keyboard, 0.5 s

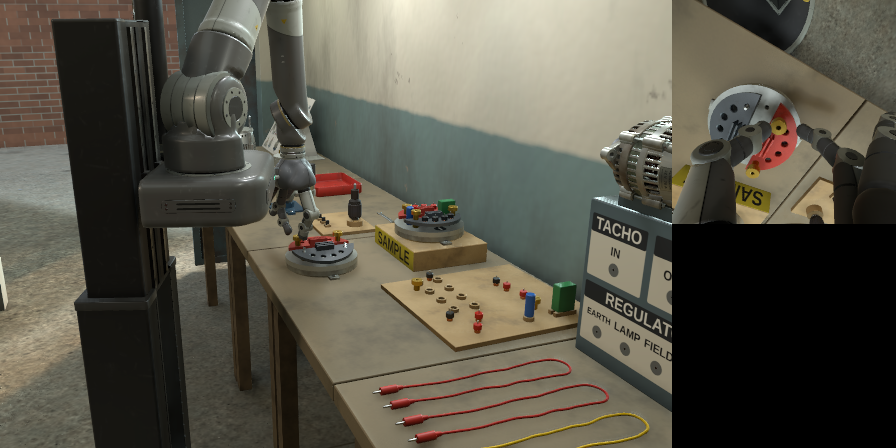R -103 461 1487, 0 100 0, -69 0 73, 33, tips 0 -29 176, 30 122 159, 0 27 178, -30 124 157. Base. Camera 1353, 0 29 96, 100 1 0

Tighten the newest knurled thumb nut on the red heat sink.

> d4 f11 s4 q17 x13 thumb 0 5 -1 index 0 -1 1 middle 0 -6 -1 ring 0 -1 0
